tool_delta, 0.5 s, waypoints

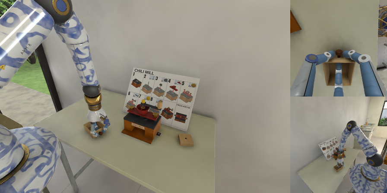R -231 503 535, 0 100 0, -95 0 -30, 25, tips 0 -21 147, 18 10 146, -17 10 147. Base. Camera 530, 2 47 88, 100 -3 0

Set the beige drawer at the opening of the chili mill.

R500500500500500500490t500503500i497498500m508495500 B500500500
